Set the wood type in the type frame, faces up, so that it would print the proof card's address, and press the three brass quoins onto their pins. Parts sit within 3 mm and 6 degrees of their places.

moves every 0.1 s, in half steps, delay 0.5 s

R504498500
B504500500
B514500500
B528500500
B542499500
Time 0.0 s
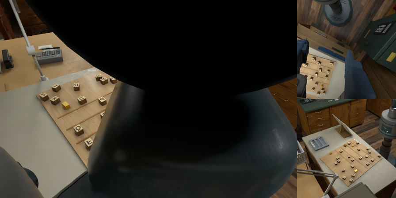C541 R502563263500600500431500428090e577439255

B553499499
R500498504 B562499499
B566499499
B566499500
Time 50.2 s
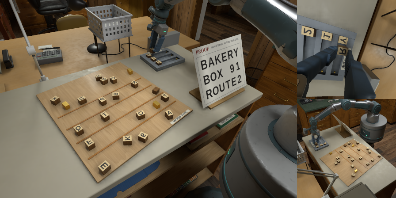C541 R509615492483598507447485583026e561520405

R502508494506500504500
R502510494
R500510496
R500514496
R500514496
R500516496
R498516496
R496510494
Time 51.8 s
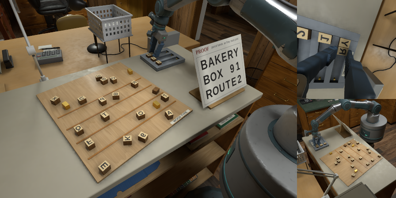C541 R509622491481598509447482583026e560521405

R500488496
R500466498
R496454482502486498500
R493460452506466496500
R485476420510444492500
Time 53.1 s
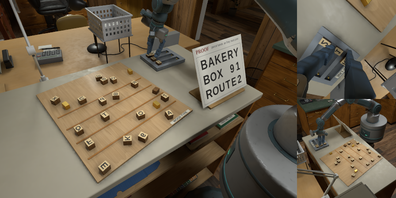C541 R504613469482598510410480539033e558497392

R481496394510418490500
R481496394510416490500
R481496396510416490500
R483498398510418490500
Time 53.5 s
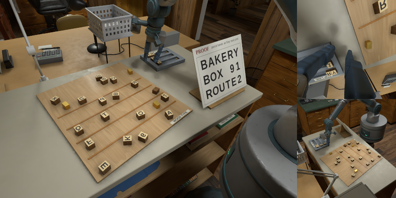C541 R500612448484598509403486481033e555487381

R483498398508418492500
R483498398508418492500
R481498400508418492500
R483498400508416490500
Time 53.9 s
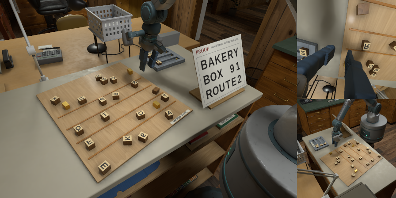C541 R496612427486599509429496430033e552480370

R483500400508416490500
R483500402506416492500
R483500402506418492500
R483500404506418492500
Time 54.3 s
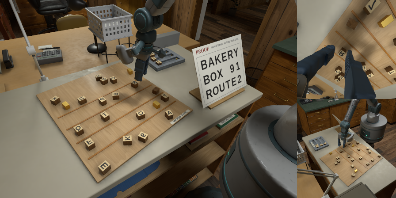C541 R491612406487599508480505402033e549475360

R485500404506418492500
R483500406506418494500
R485500406506416494500
R485502404504416492500
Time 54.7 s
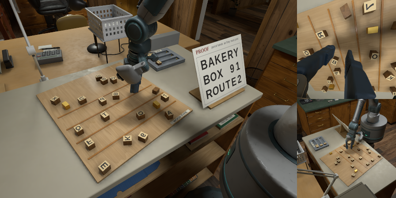C541 R487612386489599507538511408033e546473350

R485502406504416492500
R483504406504418492500
R485504406504418494500
R485504406504416494500
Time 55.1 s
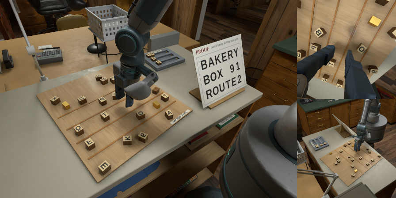C541 R483613367491599507583512445033e543472340

R485504406504416494500
R485506412504420494500
R487508420502428496500
R491508434500442496500
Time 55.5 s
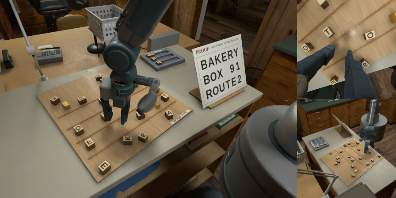C541 R480614348493600506600507501033e540472330

R493506450500456498500
R496504468500472498500
R500500486500486500500
hold
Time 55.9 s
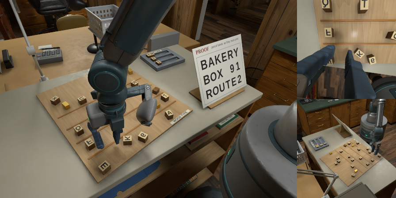C541 R476616329494600506583502556033e537474321

R502496500
hold
hold
hold
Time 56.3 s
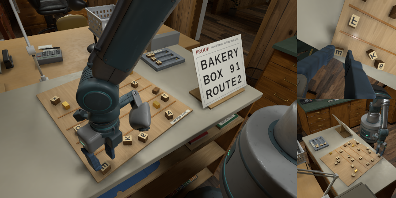C541 R474617320495600505564499577033e535476317

hold
R504498504
hold
hold
R504496500
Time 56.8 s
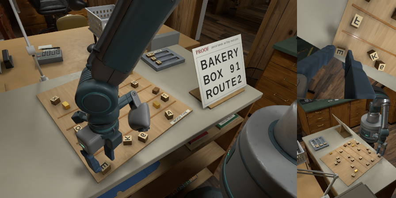C541 R474617320495600504564500577033e535476317

hold
hold
R502498500
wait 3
R498508498500502500500
R494520498500504500500
R494528496
R498524498
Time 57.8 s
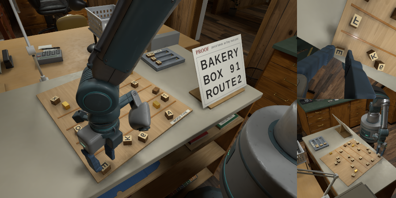C541 R474617320495600504564500577033e535476318

R500516498
R500510498
hold
hold
hold
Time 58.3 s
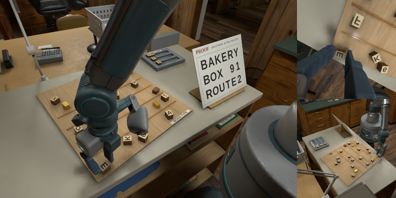C541 R473622320495600505565500576033e532479317

R504496500500500500485
hold
hold
R502498500
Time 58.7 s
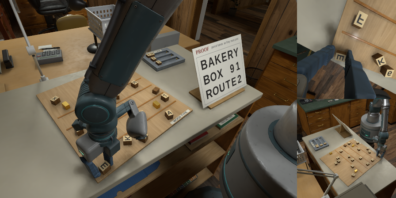C541 R473624320495600505565500576033e531480317

R502494500
R502472500
R504450506500502502500
R512450534500512502500
R521464570498524500500
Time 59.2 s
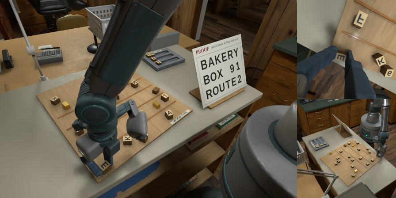C541 R473624319495600505565500576027e531480317

R529478604498536498500
R535482624498544498500
R537484630498548500500
R539486632500548500500
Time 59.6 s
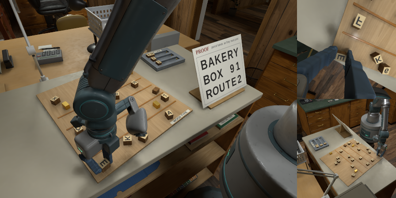C541 R473618320494600505566500575026e535476318

R539490632500548498500
R537492632500548498500
R535494632502548498500
R537494632502546500500
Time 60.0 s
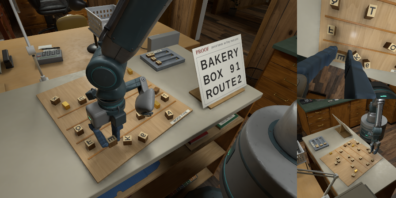C541 R478614342496600504583501556026e540473331

R537494632502546500500
R536494634502546500500
R536496634502544498500
R537498632502544498500
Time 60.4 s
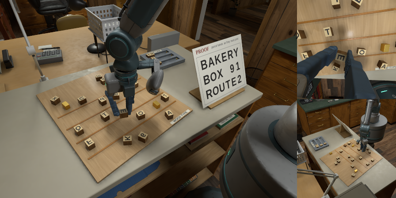C541 R486612368498600503597501525026e544473345

R537498632502542498500
R535498632502542500500
R534498634502540500500
R535498632502540498500
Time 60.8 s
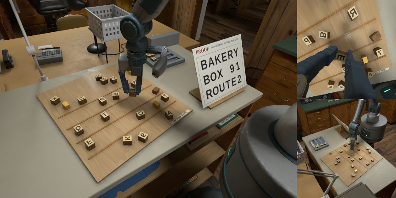C541 R493611395499600504600501493026e547476358

R535498632502538498500
R535500632504536498500
R535500632504536500500
R535502632504534500500
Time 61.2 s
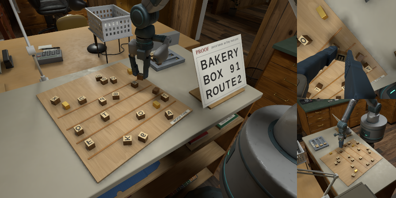C541 R500612422501600503593500464026e551483372

R535502632504534498500
R535504630504532498500
R531504618504530498500
R525506602504524500500
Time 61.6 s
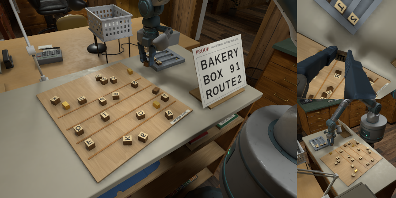C541 R507612449503600503580499441026e554493386

R515514568504516500500
R510520538502510500500
R502514514
R502504502
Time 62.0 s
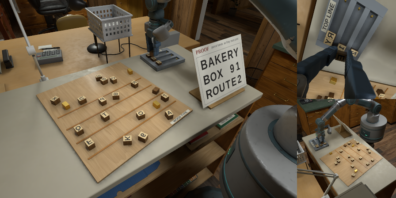C541 R515613476505600503564499423026e557511400

hold
R500496496502500500500
hold
hold
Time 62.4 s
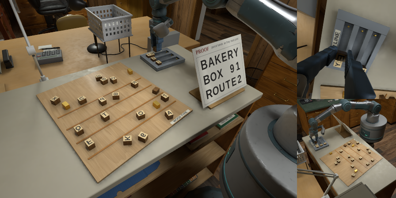C541 R518616489506600503555499417026e558525405

hold
hold
hold
R500496492
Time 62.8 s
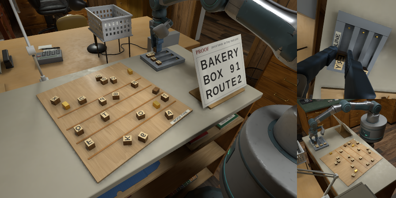C541 R518617489506600504555500417026e557525405

hold
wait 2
R500498496
hold
hold
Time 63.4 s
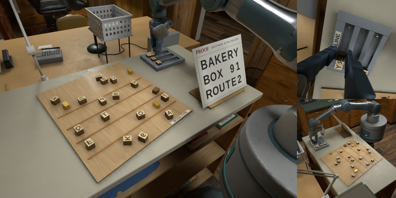C541 R518617489506600504555500417026e557524405

R500506496498498500500
R500516496498498498500
R502522496
R500518496
R500516494
R498512494
R496510492
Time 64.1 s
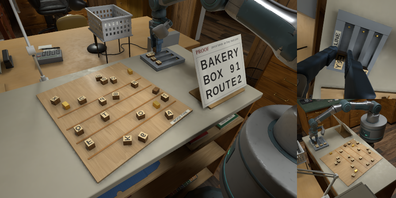C541 R518618489506600503556499417026e557527405

R496504492
hold
R498498494
hold
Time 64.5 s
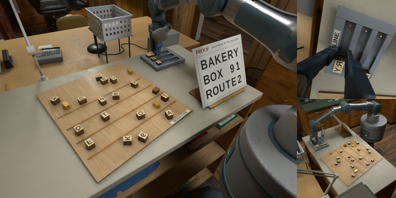C541 R518621488506600503556499417026e557529406

hold
hold
R500498496500500500510
R500498496500500500507
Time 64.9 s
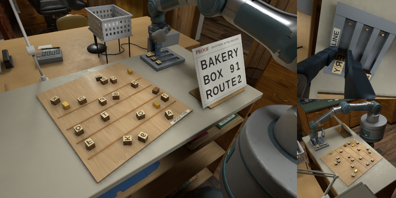C541 R517623488507600503556499417026e556529406

hold
hold
hold
hold
R502486496
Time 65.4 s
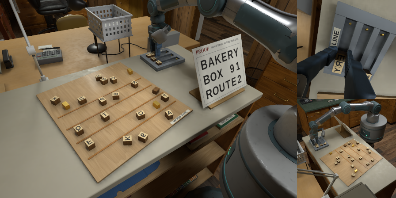C541 R517623488507600503556498417026e556529406

R502464496
R496450478500498500500
R485454444500492500500
R471468406500486498500
R461474382498482496500
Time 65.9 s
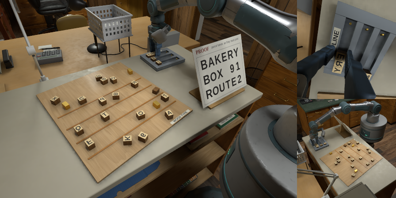C541 R517623488507600503556498417034e556529405

R459480370498480496500
R462486366496478498500
R464488362496478498500
R466490362496478496500
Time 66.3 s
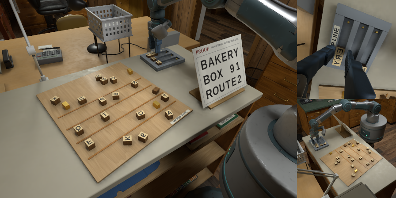C541 R515615481507600503559498419034e555514400

R468492362496476496500
R472496362496476496500
R474496362496474498500
R476496362494474498500
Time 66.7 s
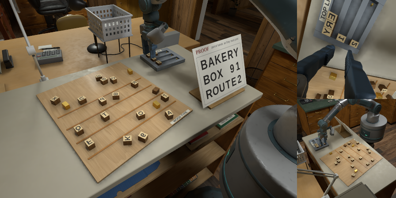C541 R507612456508600503570497429034e551496386

R478498362494474496500
R482500362494472496500
R484500362494470496500
R486500362494470498500
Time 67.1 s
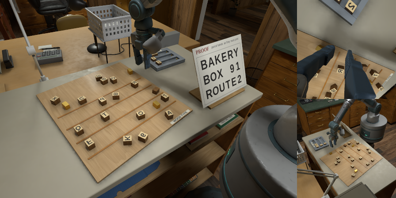C541 R500611428510599503581494441034e547485371

R488502360494470498500
R492504360494468498500
R494506360492468496500
R496508362492466496500
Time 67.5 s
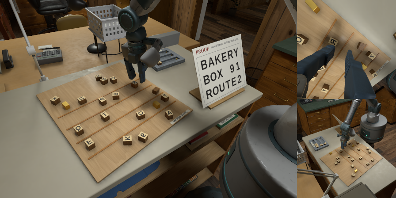C541 R495611400512599503590490458034e544479358

R499510370492468496500
R501510382492470498500
R501510402494474500500
R503510426494480500500
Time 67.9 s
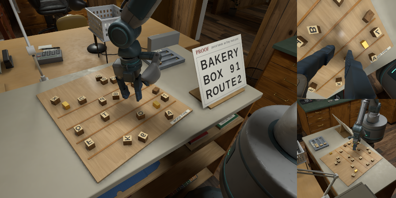C541 R492612372513599503597488480034e541475343

R503506454496488500500
R502502480
hold
R502498500498500500500
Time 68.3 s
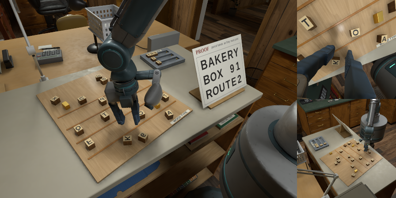C541 R492614347515599502599485502034e538474331

hold
hold
hold
hold
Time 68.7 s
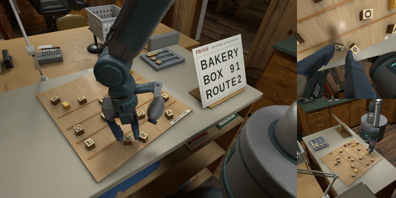C541 R492616339515599502598485510034e538474328

R502498502
R502498504
hold
hold
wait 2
